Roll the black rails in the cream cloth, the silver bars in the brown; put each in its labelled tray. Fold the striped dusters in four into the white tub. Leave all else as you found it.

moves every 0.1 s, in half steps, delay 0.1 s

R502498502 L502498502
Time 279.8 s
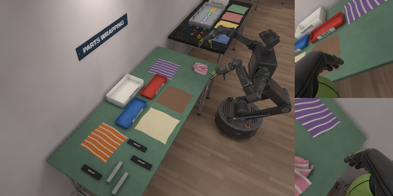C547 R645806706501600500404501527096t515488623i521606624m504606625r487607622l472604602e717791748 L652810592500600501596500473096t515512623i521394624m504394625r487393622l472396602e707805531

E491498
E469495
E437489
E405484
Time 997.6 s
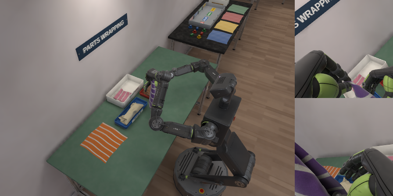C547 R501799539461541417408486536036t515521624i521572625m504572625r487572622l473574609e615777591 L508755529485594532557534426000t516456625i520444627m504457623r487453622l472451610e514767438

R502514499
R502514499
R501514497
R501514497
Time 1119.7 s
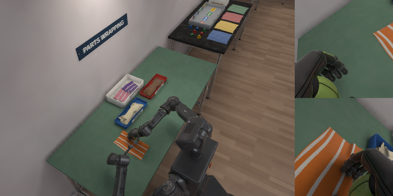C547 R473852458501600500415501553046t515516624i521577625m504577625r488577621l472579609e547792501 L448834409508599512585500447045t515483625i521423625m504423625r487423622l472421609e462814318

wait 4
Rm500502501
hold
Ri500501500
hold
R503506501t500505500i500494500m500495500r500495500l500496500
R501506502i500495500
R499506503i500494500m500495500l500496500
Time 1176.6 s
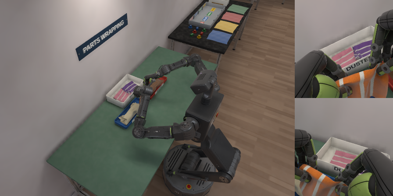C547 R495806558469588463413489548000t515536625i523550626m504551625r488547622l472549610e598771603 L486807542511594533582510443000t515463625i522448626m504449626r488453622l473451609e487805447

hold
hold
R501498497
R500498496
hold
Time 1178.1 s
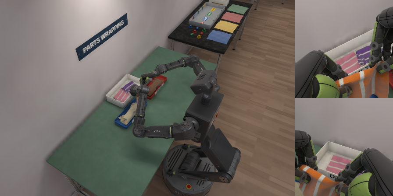C547 R487806563466587465413486548000t515536625i523550626m504551625r488547622l472549610e595773602 L477808548508594534581514443000t515463625i522448626m504449626r488453622l473451609e487805449

R461500524504500507500e481500493 L462504522504498507500
R463502523504500507500 L462506522503500505500
R464506522503500505500 L462508522503500505500
R465508524503500505500 L463510521503500505500
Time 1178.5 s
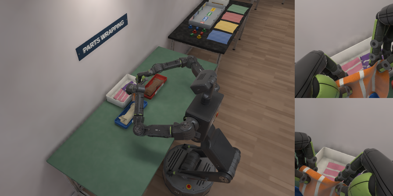C547 R478807569463587467414481547000t515536625i523550626m504551625r488547622l472549610e590773601 L468810553505593536581518444000t515463625i522448626m504449626r488453622l473451609e488804452

R466510521503500505500 L465510520503500505500
R470510519503502505500 L468510517505500504500
R471512518503502505500 L474512514505500504500
R473512517502500503500 L475514513e503500508
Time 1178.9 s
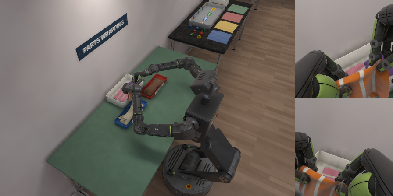C547 R470810574460586469415478547000t515536625i523550626m504551625r488547622l472549610e585776599 L460813558502592539580522444000t515463625i522448626m504449626r488453622l473451609e489805455

R475514516 L477516512502498503500e501496509
R477516517502500503500 L479516511502498503500e504502510
R478516514 L482516509502500503500
R478518514500502504500 L484516508
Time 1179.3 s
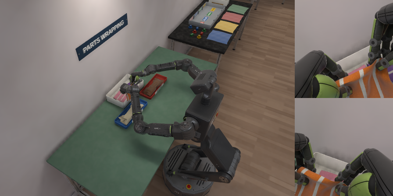C547 R464814578459586470415475546000t515536625i523550626m504551625r488547622l472549610e581779597 L455817561500592540580524445000t515463625i522448626m504449626r488453622l473451609e489805457

R480518513 L484518508502500503500
R481518512501500502500 L485518507
R485520510 L487518506
R485522510501500502500 L489518505501500502500
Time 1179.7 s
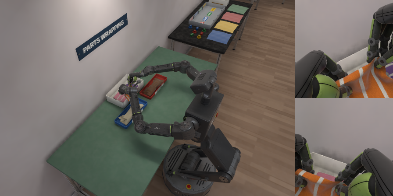C547 R459819581457585470415474546000t515536625i523550626m504551625r488547622l472549610e577782595 L451821564498591541579526445000t515463625i522448626m504449626r488453622l473451609e490807458

R486520511 L492518505
R486522509501500502500e485510488 L492518505
R488522507 L490518504501500502500
R488520507501500502500 L489516505
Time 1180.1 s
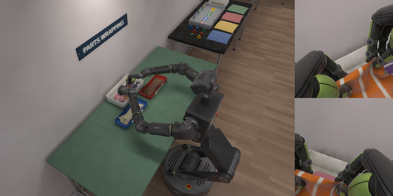C547 R456825583457585470415473546000t515536625i523550626m504551625r488547622l472549610e574785592 L448825565498591541579527445000t515463625i522448626m504449626r488453622l473451609e491808460

R488522507502500503500 L490518504501500502500
R488520507 L492516505
R490520506 L492516505503500501500i498515494
R491520508502502503500 L490514504504500502500
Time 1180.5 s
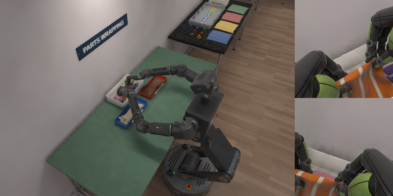C547 R452830585456585471416472546000t515536625i523550626m504551625r488547622l472549610e571788590 L446830567497591542579528445000t515463625i522448626m504449626r488453622l473451609e492809462

R490520506 L490514504502500503500
R492520505502500503500 L490514504
R492518505 L490514504502500503500
R490516506501500502500 L490512504
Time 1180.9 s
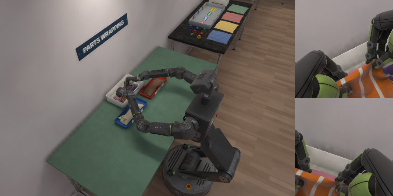C547 R450835587454584472417469546000t515536625i523550626m504551625r488547622l472549610e569792587 L443834569495590543578530445000t515463625i521447626m504449626r488453622l473451609e493810463

R490514506502500503500 L489512505502500503500
R491512508 L489512505
R490512506502500503500 L489512505502498503500
R488512507502500503500 L487510506
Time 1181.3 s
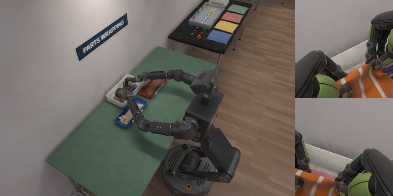C547 R447839589452584473417468545000t515536625i523550626m504551625r488547622l472549610e566795584 L440837570494590544577532446000t515463625i521447626m504449626r488453622l473451609e494811465

R488508507503500505500 L487510506504500502500
R490508506 L487510506505500504500
R489508509502502503500 L487510506503500505500
R490508506503502505500 L487508506
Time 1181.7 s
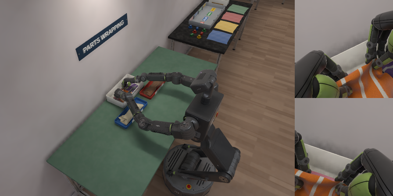C547 R443841591450583474418465545000t515536625i523550626m504551625r488547622l472549610e562799579 L437840572491588546577535447000t515463625i521447626m504449626r488453622l473451609e496811468

R493506504 L489504505502500503500
R498502504501500502500 L495502503
R502500499
L501496497
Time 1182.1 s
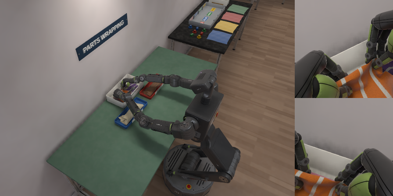C547 R441843592449582475419463545000t515536625i523550626m504551625r488547622l472549610e557801572 L435842574490588547576537447000t515463625i521447626m504449626r488453622l473451609e497810472

hold
hold
R504496500501500502500 L502496499t502479492m501506497
Rt501512496i497495498m500500499r499505501l499505500 L500496500501500502500t501487495i499508497m500501498r499495500l499495500
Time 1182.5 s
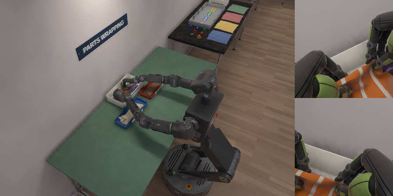C547 R441843592448582475419462545000t515536625i523550626m504551625r488547622l472549610e557802572 L435842574489588547576537447000t515463625i521447626m504449626r488453622l473451609e497810472

R503496498502500503500t500500499i498507500m500510500r499514501l498513501 L497496499t500501498i500495499m500490499r499485501l498485501
R503496498t500491500i499513500m500516500r499518500l499517500 L497496499503500501500t500510499i500485500m500484500r499482500l499478501
R503496498502500503500t500489500i499519500m500515500r500513499l501516500 L497496502504500502500t500513500i500482500m500484500r501488500l500485500
R502496496502500503500t500489500i499515499r501509499l501509499 L497498502i500488499r501491499l501493499
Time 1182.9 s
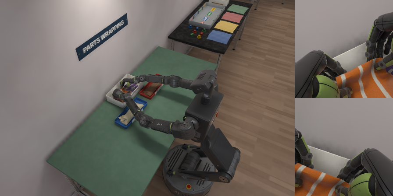C547 R440844593447581476420460544012t515533624i522558625m504562625r487561622l471563610e557802571 L433842574489587548576539448013t515467624i521439626m504438625r487438622l471434611e498809473

R502496496502500503500t500495500i499507500m500503500r501505500l501505499 L499496503501500502500t500505500i500497499m500497500l501498499
R505496497502500503500t500499500 L499496503501500502500t500501500
R503498498502500503500 L498498501502500503500
R503498498500500504500 L497498502
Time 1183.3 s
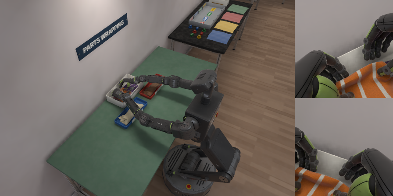C547 R440844594445580478421458544028t515525624i521569625m504568625r488568622l472570609e557803571 L432842576487586549575540448027t515474624i521432625m504432625r488432621l472430609e499808475

R504498495500500504500 L497498502501500502500
R504496500502500503500 L498496501501500502500
R504496500502500503500 L500496500
L502496499501500502500
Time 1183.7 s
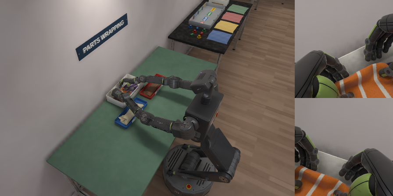C547 R439844594443579478422455543027t515526624i521568626m504568625r488568622l472570609e556804570 L431842577486586549574542448027t515474624i521432625m504432625r488432621l472430609e500807477

hold
hold
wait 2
L504496495
L506496494
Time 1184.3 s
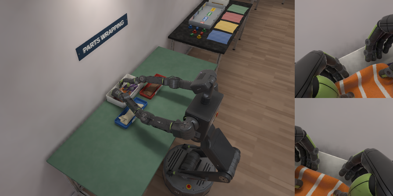C547 R439844594442579478422454543027t515526624i521568626m504568625r488568622l472570609e556804569 L430842577486586550574542448027t515474624i521432625m504432625r488432621l472430609e500807478

hold
hold
hold
R505492497501500502500t500498500i500502500m500502500r500502500l500502500 L503494498t500504500i500496500m500496500r500496500l500496500
R505488497 L500490500
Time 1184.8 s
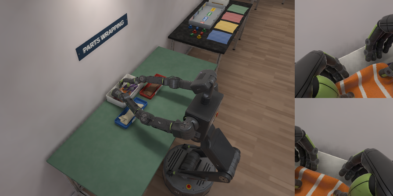C547 R439844594442579478422454543027t515526624i521568626m504568625r488568622l472570609e556804569 L430842576486586550574542448027t515474624i521432625m504432625r488432621l472430609e500807477

R506482499r500502500 L498484501501500502500
R506478499501500502500 L500482500
R507476500 L502478499
R506474499 L503476498
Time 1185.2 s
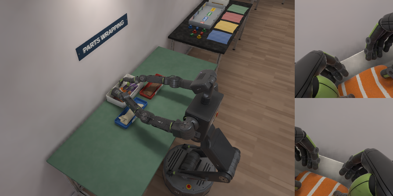C547 R439841594441578479423453543031t515524624i521570626m504570625r488570622l472572609e557803572 L429840577485585550574543448035t515478624i521428625m504428625r487428621l472426609e500805479

R508470497499500498500 L504474495
R510470496500500496500 L505474492499500498500
R511468498499500494500 L505470492498502497500
R513468499497500495500 L505468492
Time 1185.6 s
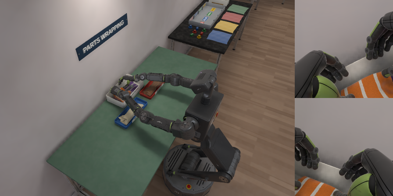C547 R440836595442579479422454543031t515524624i521570626m504570625r488570622l472572609e559800575 L429835577485586550574543448035t515478624i521428625m504428625r487428621l472426609e499804477

R515466498497500495500e511472521 L506466491498500497500
R515466498497500495500e510468520 L507466489497500495500
R519462497497500492500e510466520 L508464486496500493500
R524460497497502488500e514462519 L510462482495500492500
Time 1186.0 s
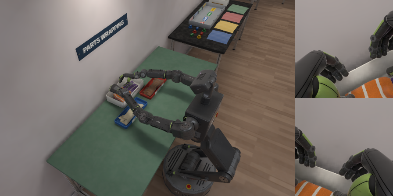C547 R442829595445581477420459544031t515524624i521570626m504570625r488570622l472572609e562794580 L430829576488587548575539447035t515478624i521428625m504428625r487428621l472426609e497802475

R533458500499502487500e520464525 L515462474493500493500
R540460501499502487500e525462529 L519464469492500491500
R545462500498502485500 L521464466492500491500e480482472
R547466499498502485500 L523466465492500491500e482484471
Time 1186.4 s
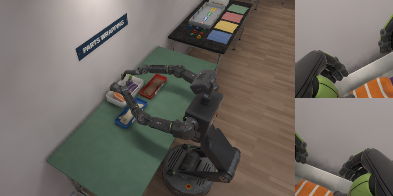C547 R448821596453585476417467546031t515524624i521570626m504570625r488570622l472572609e567785587 L433821571494590544578532445035t515478624i521428625m504428625r487428621l472426609e493799471

R548468501499500484500 L523470462492500491500
R549476500499500484500 L525476461491500489500
R550478497499502484500 L524478459488500489500
R553480498500502481500 L526480458488500489500
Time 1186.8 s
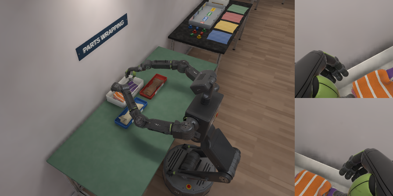C547 R459815596463590476415477547031t515524624i521570626m504570625r488570622l472572609e574777592 L438815563500593538580523444035t515478624i521428625m504428625r487428621l472426609e489797463

R557482497500500481500 L529482456488500489500
R557486497501500483500 L529486451489500490500
R547490496500500486500 L525490461492500491500
R533494496501500490500 L518494472494500494500
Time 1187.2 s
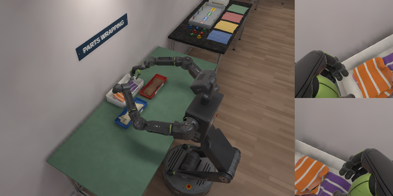C547 R471812596475594477413489548031t515524624i521570626m504570625r488570622l472572609e582772596 L444812553507595530581511443035t515478624i521428625m504428625r487428621l472426609e487796457

R517496497500500496500 L509496485496500498500
hold
hold
hold
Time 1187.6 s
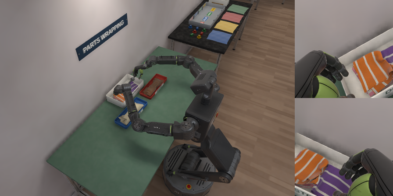C547 R476811596479595476413493548031t515524624i521570626m504570625r488570622l472572609e584771597 L446811549510596527582507443035t515478624i521428625m504428625r487428621l472426609e486796454

hold
hold
L500498500
hold
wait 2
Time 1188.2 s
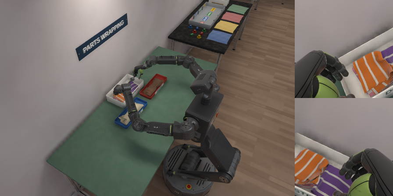C547 R475811596479595476413493548031t515524624i521570626m504570625r488570622l472572609e584771597 L446811549510596527582507443035t515478624i521428625m504428625r487428621l472426609e486796455

L496500509502500503500t500494500i500504500m500505500r500505500l500505500
L490504522503500508500
L487510532505500511500t500494500i500504500m500505500r500505500
L484512538508498516500t500495500i500504500m500505500r500505500l500505500
